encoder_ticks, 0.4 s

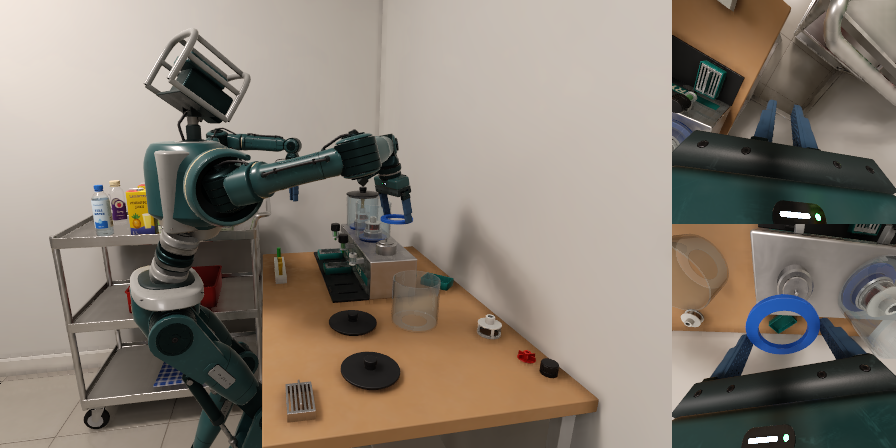R joints 111 46 -105 93 -86 81 -131, 541 -239 243, 25 -1 -97, 4 100 -1, 95. L joints 117 59 -115 100 104 -87 37, 458 314 212, -1 0 -100, 1 100 0, 22. Torso joints 365. Base. Camera -182 -1109 504, 49 83 -25, 86 -51 0
3316,2567,854,3108,1069,2965,553,95,3385,2714,738,3186,3231,1063,2474,22,365,0,0,2048

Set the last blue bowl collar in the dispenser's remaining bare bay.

3287,2550,853,3157,1044,2937,600,89,3385,2715,738,3187,3231,1063,2474,22,365,0,0,2048
